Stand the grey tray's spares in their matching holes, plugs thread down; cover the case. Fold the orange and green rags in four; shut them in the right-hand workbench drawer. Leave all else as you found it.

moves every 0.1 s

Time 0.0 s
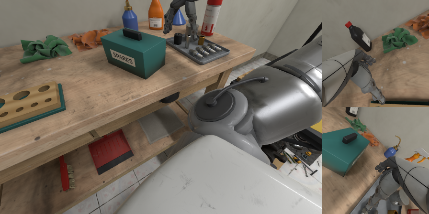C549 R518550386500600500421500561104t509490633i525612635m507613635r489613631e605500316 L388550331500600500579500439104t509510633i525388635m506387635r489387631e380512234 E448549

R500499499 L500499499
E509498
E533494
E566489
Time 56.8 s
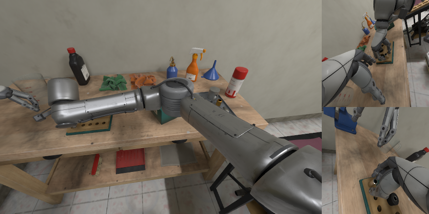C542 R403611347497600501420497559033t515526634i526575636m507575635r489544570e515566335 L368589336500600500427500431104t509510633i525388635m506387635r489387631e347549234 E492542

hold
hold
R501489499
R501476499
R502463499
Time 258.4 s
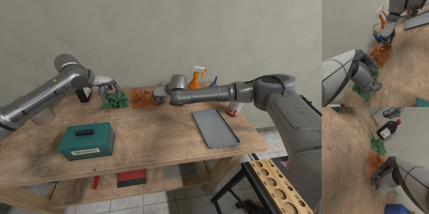C542 R500634407508594532406496535000t518545632i525559635m507558634r489547560e593565339 L439606383500600500440500420043t514479635i526420636m506419635r489457572e373580295 E492542

R514494483494501501500t500511496e510485498
R515494483494501501500t501511496i499492497e511485497
R515494483494500501500t501511496
R514495483494500501500t501511496
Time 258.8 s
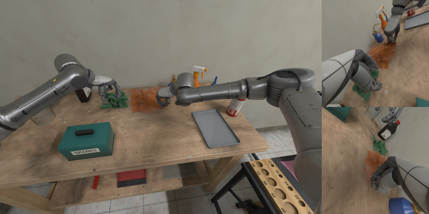C542 R506631400507597524407498536000t518545633i525558635m507558634r489547560e599559337 L439606383500600500440500420043t514479635i526420636m506419635r489457572e373580295 E492542

R513495484494500501500t501511496
R512495486495500500500t501511496
R509496489496501500500t501512496
R506497492497501500500t501512496
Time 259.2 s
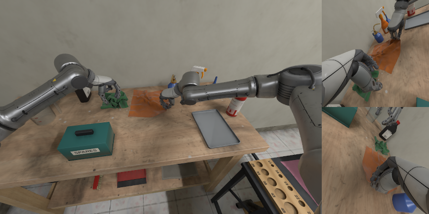C542 R510630395506598518407499537000t518545633i525558635m507558634r489547560e604555335 L439606383500600500440500420043t514479635i526420636m506419635r489457572e373580295 E492542

R504498495498500500500t501512495m500494497 L500499499
Rt501512495
Rt501512495
Rt501512495
Rt501512495
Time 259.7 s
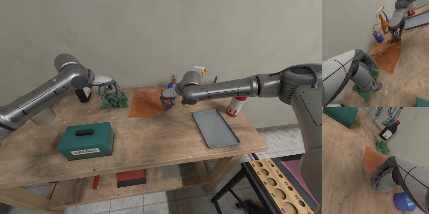C542 R511630394506598516407500537000t518545633i525558635m507558634r489547560e605554334 L439606383500600500440500420043t514479635i526420636m506419635r489457572e373580295 E492542

Rt501512495 L502502500t501495500i500504500m500503500
Rt501512495 L506507502501501500500i500505500m500505500
Rt501512495 L511514505501503500500i500505500
Rt501512495 L516520508501504499500t500496499i500501500m501500500
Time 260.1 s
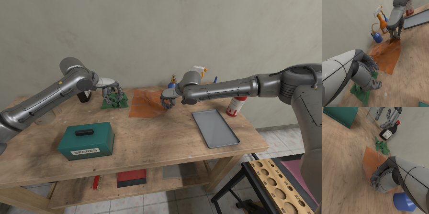C542 R511630394507598516407500537000t518545633i525558635m507558634r489547560e605554335 L441610384500600500439500421034t514474635i526424636m506424635r489457572e375582296 E492542

Rt501512495 L519524509501504499500t501492498i500503499m500502499r500500498
Rt501512495 L519525509501504499500t500499500i500501500m500501500r500500499
Rt501512495 L519524509502504499500t500502500r499500500
Rt501512495 L518525508502504499500r500500501
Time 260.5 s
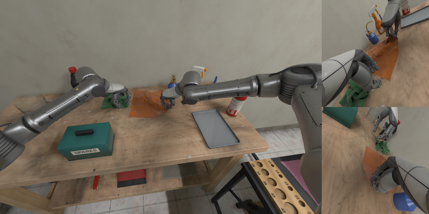C542 R511630394507598516407500537000t518545633i525558635m507558634r489547560e605554334 L450622389502600502433503426031t515472634i526426635m507425635r489457571e381588299 E492542

Rt501512495 L517526508501504499500
Rt501512495 L515527507501503499500
Rt501512496 L511527505501502500500
R500499498t501512496 L506525503501501500500
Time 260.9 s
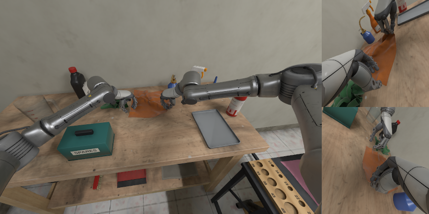C542 R511630394506598516407500537000t518545633i525558635m507558634r489547560e605554334 L456634393503600502430503428032t515473634i526426636m507425635r489456571e387594301 E492542

Rt501512496 L503522500
Rt501512495 L501519499501500500500
Rt501512495 L501514499
Rt501512495 L500510499
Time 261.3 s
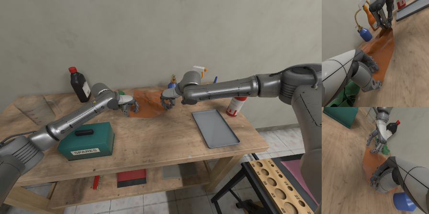C542 R511630394506598516407500537000t518545633i525558635m507558634r489547560e605554334 L457642393503600503430504429032t515473634i526426636m507425635r489456571e390599300 E492542

R500499499t501512495 L499506498
Rt501512495
Rt501512495
Rt501512495 Lt500501501
Rt501512495 L500501499
Rt501512495 Lt500498501i500502500m500503500
Rt501512495 Lt500496500i500503500m500502500
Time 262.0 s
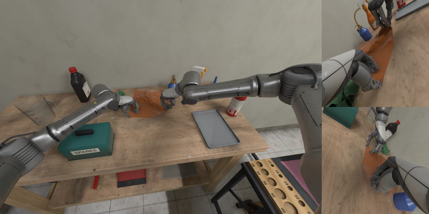C542 R511630394506598516407500537000t518545633i525558635m507558634r489547560e605554335 L457643393502600503430504429031t515473634i526426636m507425635r489457571e390599300 E492542

Rt501512495 Lt501489498i499506499m500505499r500500497
Rt501512495 Lt501483496i499509498m500507498
Rt501512495 Lt501484496i499509498m500508498r500500497
Rt501512495 Lt500489496m500506498r500500497
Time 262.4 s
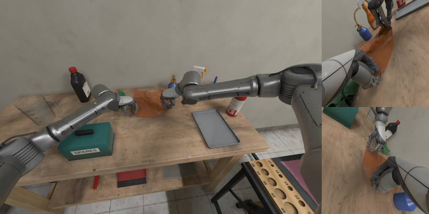C542 R511630394506598516407500537000t518545633i525558635m507558634r489547560e605554334 L456643393502600503430504429012t517461632i525433634m507431634r489456569e390599300 E492542

Rt501512495 Lt499496498i500504499m500504499r500500497
Rt501512495 Lt499496499i500503499m500503499r500500497
Rt501512496 Lt499498500r500499497
Rt501512496 Lt499497500i500502500m500502500r500499497
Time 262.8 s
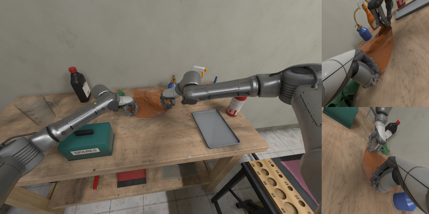C542 R511630394506598516407500537000t518545633i525558635m507558634r489547560e605554334 L457643393503600503430504429000t518453630i525439633m506437632r489456565e390600300 E492542

Rt501512495 Lt499496499i500503500m500503500r500499497
Rt501512495 Lt499496499r500499497
Rt501512495 Lt499496499i499505499m500503500
Rt501512495 Lt499495499r500499498
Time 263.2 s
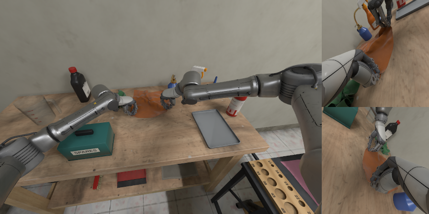C542 R511630394506598516407500537000t518545633i525558635m507558634r489547560e605554334 L456643393503600503430504429000t518453630i525439634m506440632r489455561e390600300 E492542

Rt501512495 Lt499495499i499506499m500502500r500499499
Rt501512495 Lt500494498m500502499
Rt501512495 Lt500494498i499507498m500503499
Rt501512495 Lt500493498
Rt501512495 Lt500493498
Rt501512495 Lt500492498i499507498m500503500
Rt501512495 L499498498t500492497
Rt501512496 L499495498t500492497i499508498
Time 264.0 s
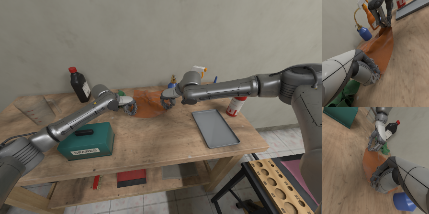C542 R511630394506598516407500537000t518545633i525558635m507558634r489547560e605554334 L456643393503600503430504429000t519451631i525442634m507443633r489454560e390599300 E492542

Rt501512496 L499490497t500492497i499507498m500503499
Rt501512496 L499486496t500492497
Rt501512495 L499484495t500492497m499503499
Rt501512495 L499484495t500492497
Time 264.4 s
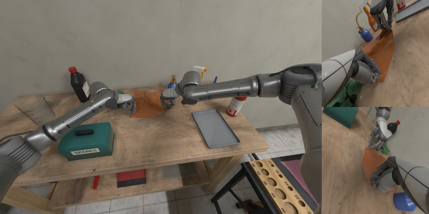C542 R511630394506598516407500537000t518545633i525558635m507558634r489547560e605554334 L456638392503600503430504429000t519451632i526442635m507444633r489454560e388598300 E492542

Rt501512495 L499484495t499506503i500502501m500499503r500503511
Rt501512495 L499484495t499504503i500504501m501500503
Rt501512495 L499485496t499502502m501501502e497490503
Rt501512495 L500488497t500497499i499505498m500502499
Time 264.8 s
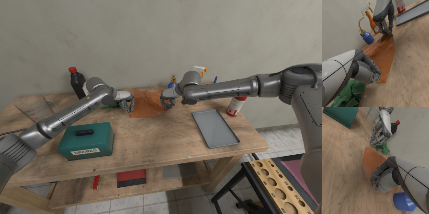C542 R511630394506598516407500537000t518545633i525558635m507558634r489547560e605554334 L456632390503600503430504429000t518455634i526444636m507444636r489457570e386594300 E492542

Rt501512495 L500493498t501490496i498507497m499505497r500499498
Rt501512495 L500497498t500495499i499503499m500502499r500500497
Rt501512495 Lt500496499i499503499r500500497
Rt501512495 Lr500500497
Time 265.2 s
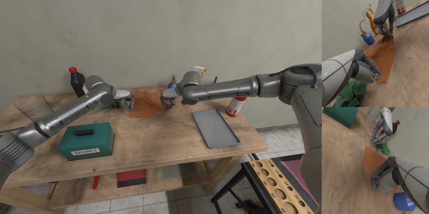C542 R511630394506598516407500537000t518545633i525558635m507558634r489547560e605554334 L456630390503600503430504429000t518454634i526444636m507445635r489457568e385593300 E492542

Rt501512495 Lt500497499i499503499e499494503
Rt501512495 Lr500499499e493480505
Rt501512495 L501498499e490468507
Rt501512495 Le491465507
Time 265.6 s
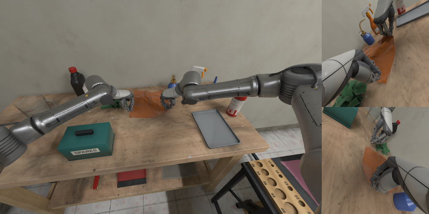C542 R511630394506598516407500537000t518545633i525558635m507558634r489547560e605554334 L456630390502600503430504429000t518454634i526444636m507445635r489456566e382585301 E492542

Rt501512495 Le493466507
Rt501512496 Le495466507
Rt501512496 Le498470507
Rt501512495
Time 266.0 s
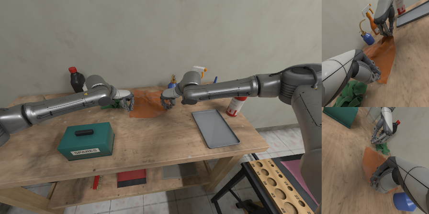C542 R511630394506598516407500537000t518545633i525558635m507558634r489547560e605554334 L456630390502600503430504429000t518454634i526444636m507445635r489456566e379571304 E492542

Rt501512495
Rt501512495
Rt501512495
Rt501512495
Rt501512495
Rt501512495
Rt501512495 L500500499t500499499i500500499m500499500
Rt501512495 L501501500t498511501i501489501m500487501r500501502
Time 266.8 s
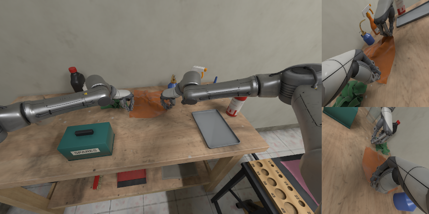C542 R511630394506598516407500537000t518545633i525558635m507558634r489547560e605554334 L456630390503600503430504429000t518455634i526444636m507445635r489456566e379570304 E492542

Rt501512495 L502503501t496524501i501480501m501478501r500501504
Rt501512495 L503504502t496527500i500479500m500476500r500501505
Rt501512496 L504504503i499485499m500482499r500500503
Rt501512496 L505504503500499500500i499489499
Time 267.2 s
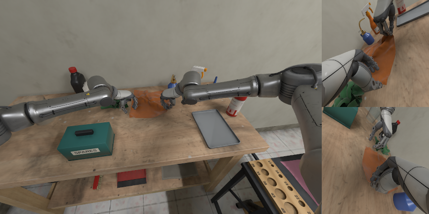C542 R511630394506598516407500537000t518545633i525558635m507558634r489547560e605554334 L457632391503600503430504429042t514480635i526423636m507420635r489457571e381571305 E492542

Rt501512496 L504504503
Rt501512495 L503505503499500501500
Rt501512495 L503505502
Rt501512495 L504505502500499500500
